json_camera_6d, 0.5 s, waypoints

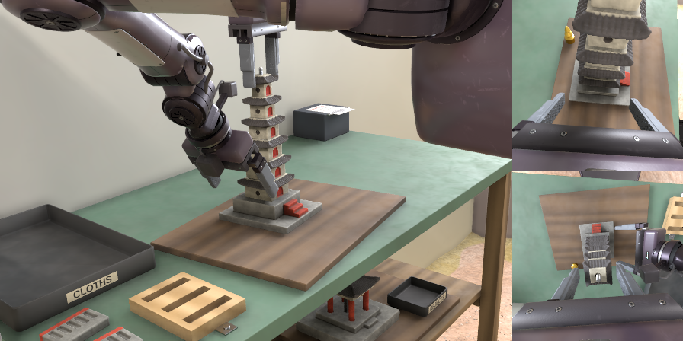R 9 -162 1023, 5 95 31, -55 28 -78, 62. L -24 24 1018, 36 62 69, 83 12 -54, 110. Base. Camera 1249, -5 -95 -31
{"right": {"position": [0.009, -0.162, 1.023], "rotation": [0.831, 0.128, -0.541, -0.554, 0.284, -0.783], "gripper": 0.062}, "left": {"position": [-0.024, 0.024, 1.018], "rotation": [0.421, -0.773, 0.476, 0.833, 0.121, -0.540], "gripper": 0.110}, "base": [0.000, 0.000, 0.000]}

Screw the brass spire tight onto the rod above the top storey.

{"right": {"position": [0.000, -0.220, 1.074], "rotation": [0.903, 0.088, -0.419, -0.426, 0.296, -0.855], "gripper": 0.052}, "left": {"position": [-0.022, 0.024, 1.019], "rotation": [0.421, -0.776, 0.469, 0.830, 0.122, -0.544], "gripper": 0.110}, "base": [0.000, 0.000, 0.000]}
